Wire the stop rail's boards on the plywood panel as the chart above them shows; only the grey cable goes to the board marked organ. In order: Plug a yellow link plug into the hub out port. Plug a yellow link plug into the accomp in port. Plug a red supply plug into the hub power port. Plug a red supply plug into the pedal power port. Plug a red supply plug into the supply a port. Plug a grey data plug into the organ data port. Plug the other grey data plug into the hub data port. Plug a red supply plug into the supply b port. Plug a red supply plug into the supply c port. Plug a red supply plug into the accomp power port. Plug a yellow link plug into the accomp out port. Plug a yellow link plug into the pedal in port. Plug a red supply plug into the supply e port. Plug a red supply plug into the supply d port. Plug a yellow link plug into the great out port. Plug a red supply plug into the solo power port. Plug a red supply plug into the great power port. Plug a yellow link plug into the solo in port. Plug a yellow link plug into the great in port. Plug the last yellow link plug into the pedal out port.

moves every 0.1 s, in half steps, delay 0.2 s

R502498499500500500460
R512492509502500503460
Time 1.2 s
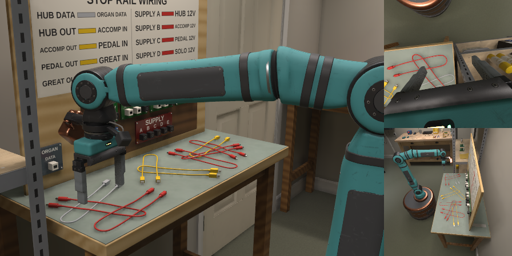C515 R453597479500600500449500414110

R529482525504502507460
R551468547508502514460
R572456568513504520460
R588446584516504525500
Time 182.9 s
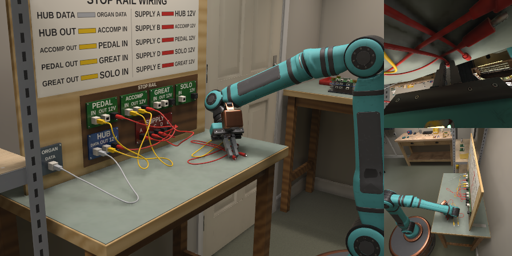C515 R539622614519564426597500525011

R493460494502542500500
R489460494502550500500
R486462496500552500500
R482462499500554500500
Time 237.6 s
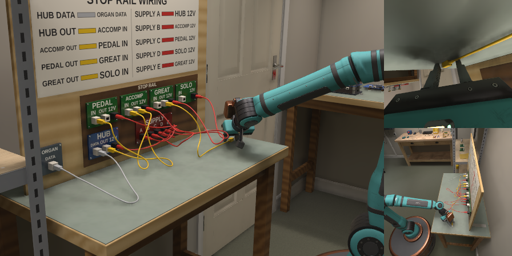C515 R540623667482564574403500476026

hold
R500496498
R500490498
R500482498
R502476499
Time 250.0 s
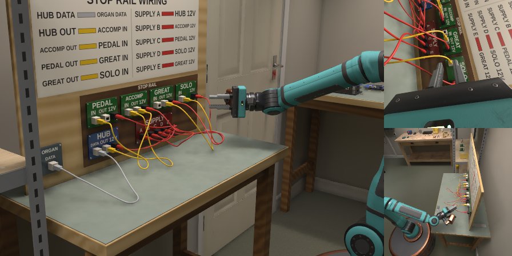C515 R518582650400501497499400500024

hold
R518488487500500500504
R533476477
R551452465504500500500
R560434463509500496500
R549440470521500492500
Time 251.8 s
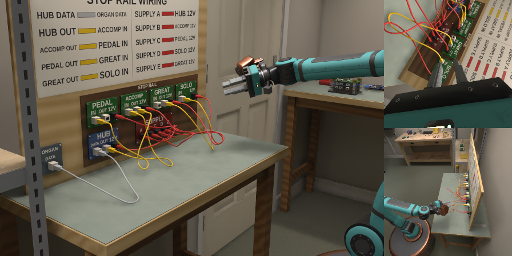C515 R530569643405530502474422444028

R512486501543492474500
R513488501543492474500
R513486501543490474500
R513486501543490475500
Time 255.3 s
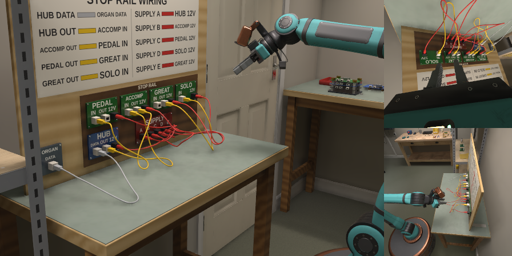C515 R540553642424564506493500400028

B472446541
B470442545
B468440546
B468440545
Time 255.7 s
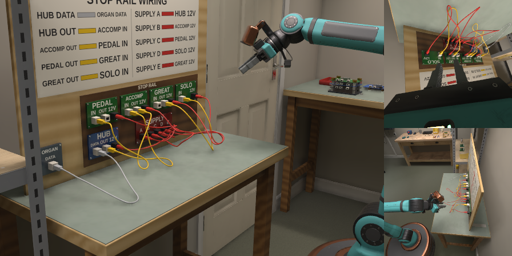C515 R546553649423564497504500400028

B470443543
B473449539
B477456534
B481464528
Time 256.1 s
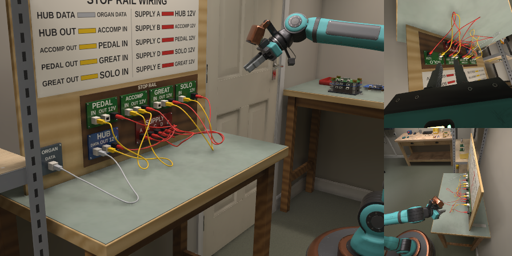C515 R552553657424564487517500401028

B486474521
B491485512
B496494504
B498495502
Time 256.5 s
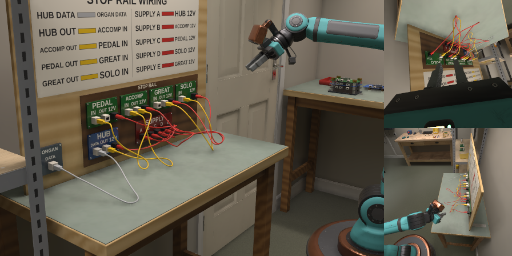C515 R554553662426564481524500403028

B497491505
B494484509
B492477512
B489471515
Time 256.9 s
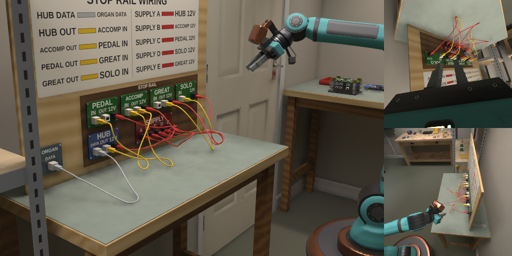C515 R554553662426564481526500403028

B487466518
B485461521
B484456524
B482451527
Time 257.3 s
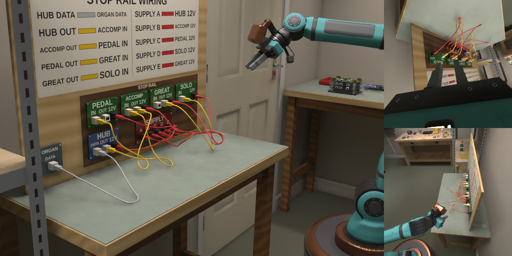C515 R555553669427564477530500405028

B481446529
B480442531
B479439533
B477436535
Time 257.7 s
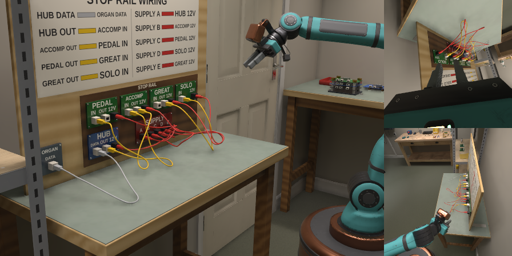C515 R554553680429564471538500407028

B476433536
B475431537
B475430538
B475429539
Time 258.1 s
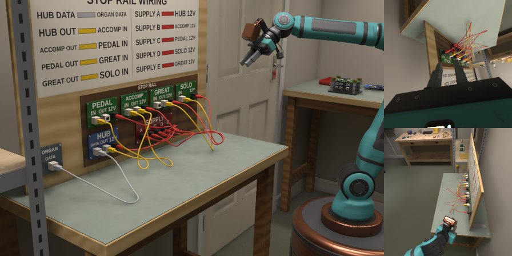C515 R553553695432564464547500412028

B475428539
B475428538
B475429538
B476430538
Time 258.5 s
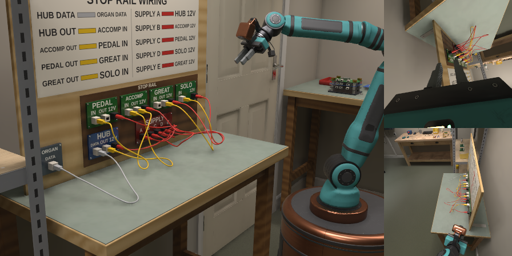C515 R549553710437564457557500418028

B476431537
B477434535
B477437534
B479440533
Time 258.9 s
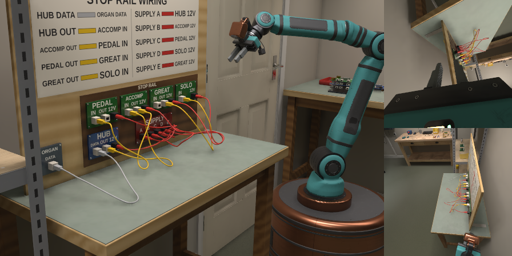C515 R544553724442564450565500424028

B480443531
B481448528
B482453525
B484457523
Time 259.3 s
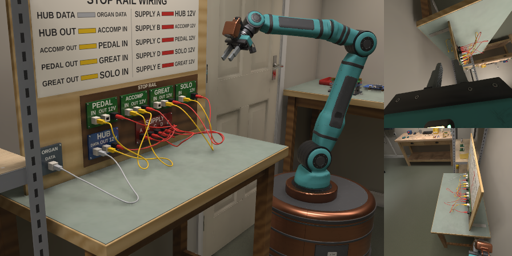C515 R538553736447564445572500431028

B486462521
B488468518
B490474514
B493479511
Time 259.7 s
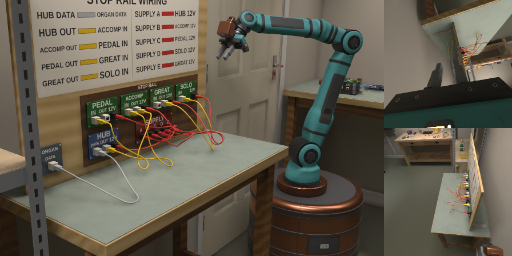C515 R533553744450564441576500436028

B495485508
B497492505
hold
hold
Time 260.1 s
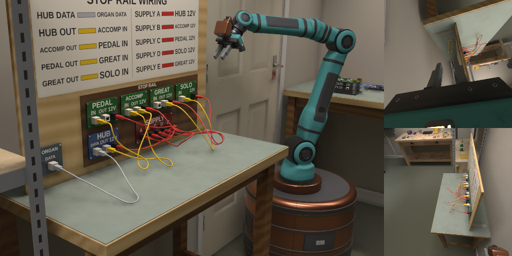C515 R531553748452564440578500438028

hold
hold
R492510493500498500492
R481526482500496500500
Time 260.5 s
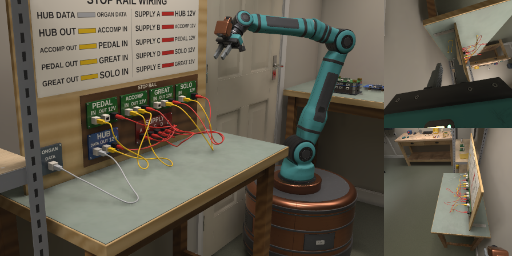C515 R531553748452564440578500438028

R464548467500492500500
R452564454500490500500
R443578445500488500500
R438584439500486500500
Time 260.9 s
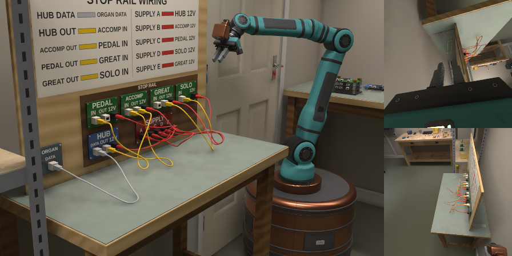C515 R528558744454564439580500440020

R436586438500486500500
R434586436500484500500
R433584431498484501500
R431578428498484501500
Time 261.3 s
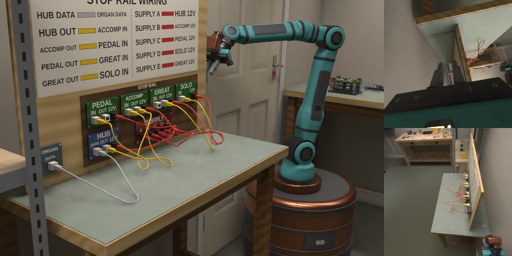C515 R518571735458565436584500446020

R429572421498486501500
R429564416500486500500
R431556410500486500500
R429546406500486500500
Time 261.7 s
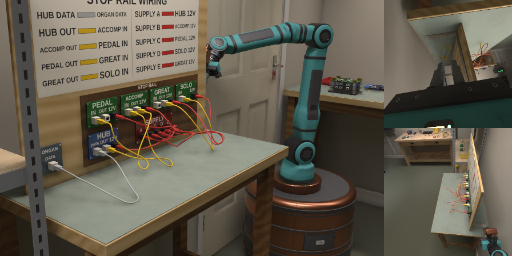C515 R507583724464564432588500453020

R428540404498486501500
R429536401498486501500
R429536401
R429534400500492500500
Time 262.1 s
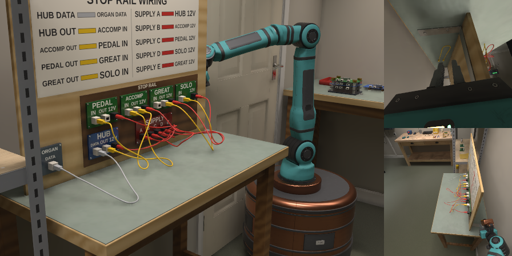C515 R496591709469564430591500460020

R428534400
R426534401
R426536400
R427538402
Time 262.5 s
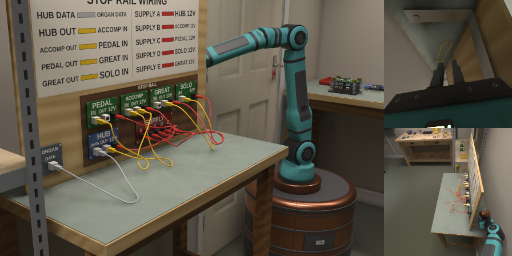C515 R484597694472565429593500464020

R428542403
R431546406
R438548417
R448546428
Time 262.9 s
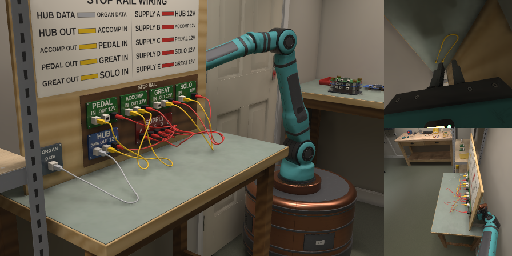C515 R472603678472565429593500464020

R462540446
R472530461
R485518478
hold
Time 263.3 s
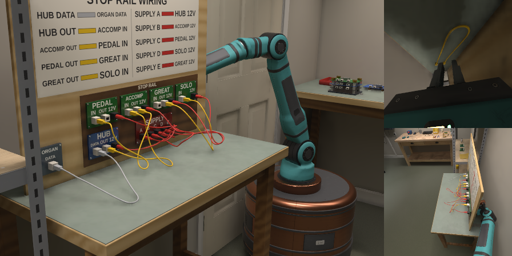C515 R464611668472565429593500464020

hold
hold
R502498499
hold
hold
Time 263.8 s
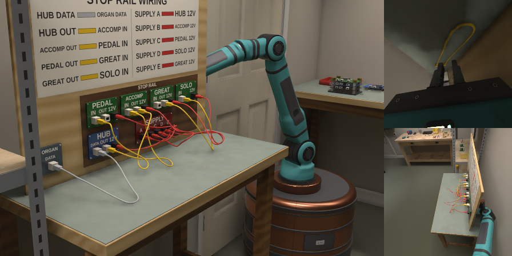C515 R462613665472564429593500464020

hold
hold
R504496499
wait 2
R504510500
R504526500
R504542500
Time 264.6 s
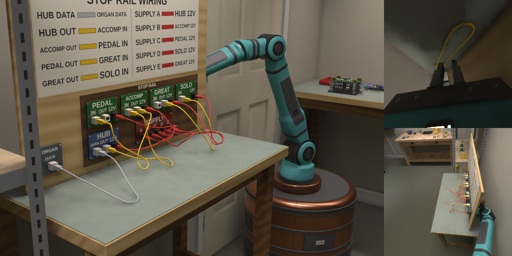C515 R462613665472564429593500464020

R502548499
R502542499
R503532501
hold
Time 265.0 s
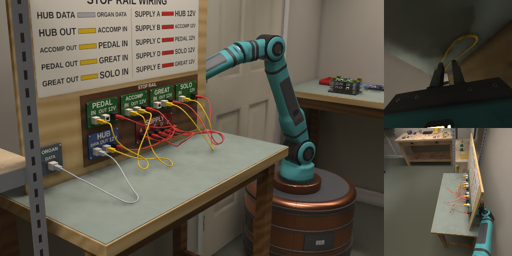C515 R463619665472564429593500464020

R503506501
hold
hold
hold
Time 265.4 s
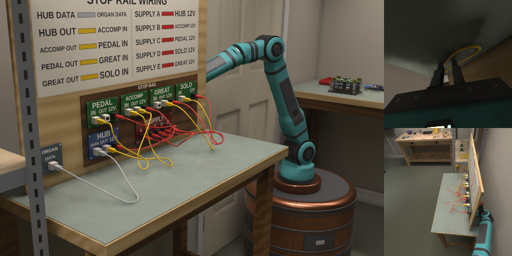C515 R463622665472564429593500464020

hold
R502496499500500500480
hold
hold
hold
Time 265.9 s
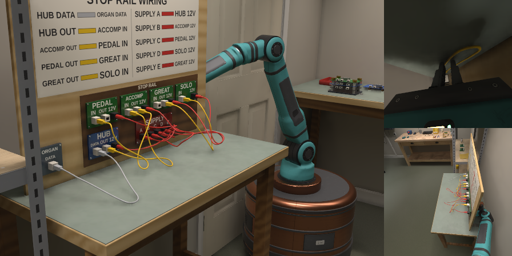C515 R463623665472564429593500464004

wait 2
R503486503
R506470504
R511444511
R519418522
R532398537
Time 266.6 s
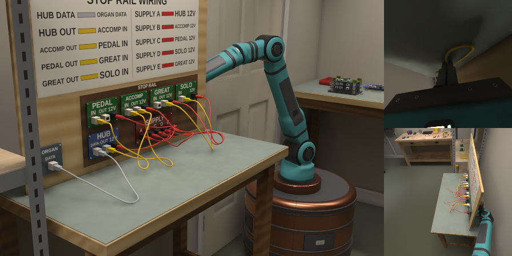C515 R463621665472565429593500464002

R540388549
R547384559
R550384562
R552386568
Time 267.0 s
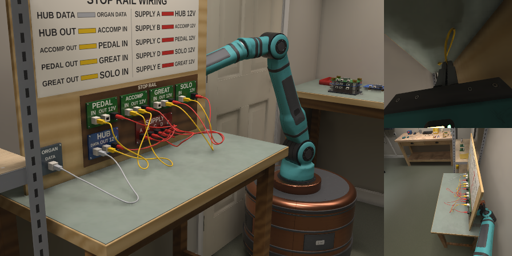C515 R466608670472564429593500464002

R555388569
R558392572
R561394575
R563398579
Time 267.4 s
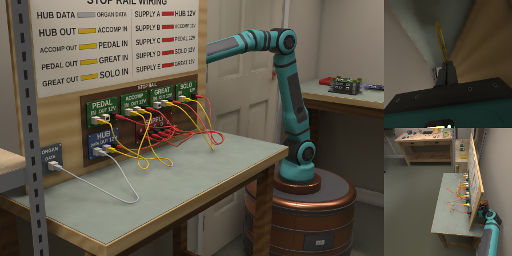C515 R474591679472564429593500464002

R566404582
R569408585
R571412588
R572414590500504500500
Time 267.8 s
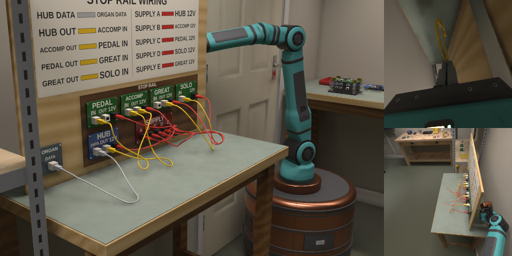C515 R483575691472564429593500464002

R570416591500508500500
R570416591500514500500
R569416591500518500500
R573418590500522500500
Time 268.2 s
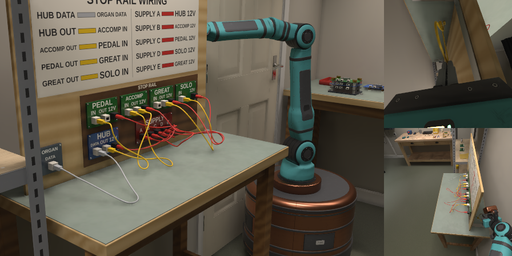C515 R493562705471564429593500462002

R577420590500522500500
R583424586501522502500
R587428583501522502500
R590434578501522502500
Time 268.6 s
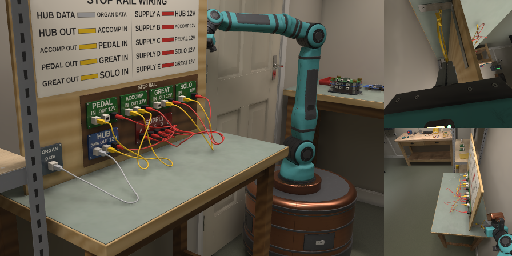C515 R504550719464564432588500453002

R589440573500522500500
R580450560500518500500
R566460549500514500500
R548472535
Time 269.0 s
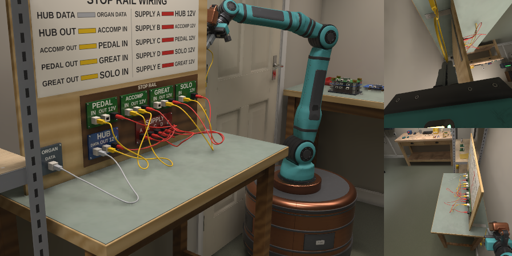C515 R517540731456564437582500443002

hold
hold
R505496503
hold
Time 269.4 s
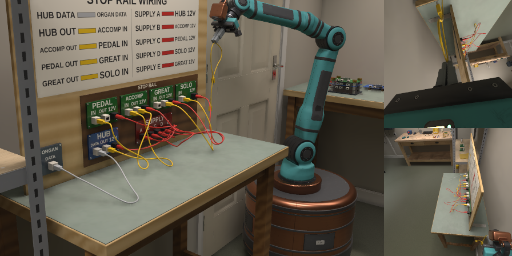C515 R525535737452564440579500438002

hold
hold
hold
hold
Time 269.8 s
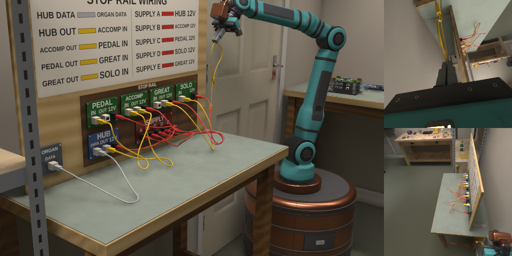C515 R526535738452564440578500438002

B501505498
B502513496
B503522493
B504530491
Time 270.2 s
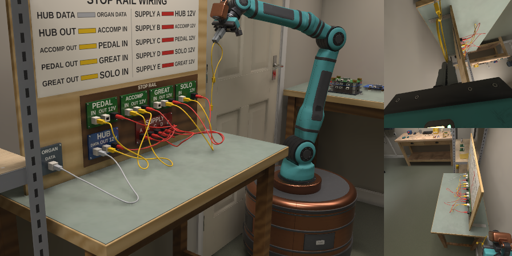C515 R526535738452564440578500438002

B506538488
B507545486
B508552483
B509557481
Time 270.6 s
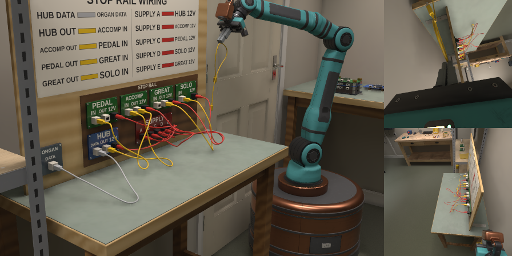C515 R532535732451564441577500436002

B510562480
B511566479
B511570478
B512572477
